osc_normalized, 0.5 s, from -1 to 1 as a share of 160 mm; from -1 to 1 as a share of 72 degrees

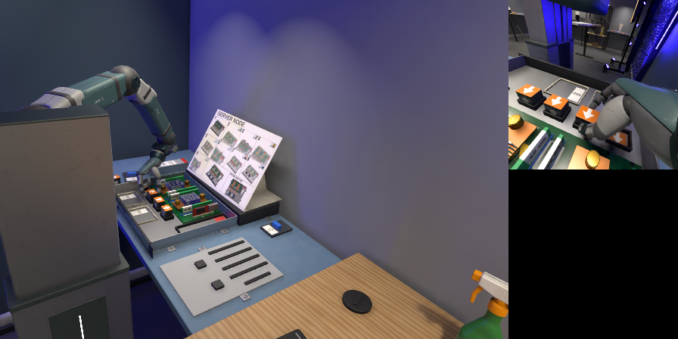R 246 -366 888, -52 3 -86, 4 100 1, 22, tips 16 21 124, 16 71 125, 7 44 69. Base. Camera -909 108 1548, 69 -60 -40, -62 -78 9

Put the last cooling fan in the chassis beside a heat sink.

[0.000, -0.001, 0.116, 0.000, 0.000, 0.000, 0.54, 0.000, 0.000, 0.000, 0.000, 0.000, 0.000, -0.005, -0.005, 0.026, 0.000, 0.000, 0.000]
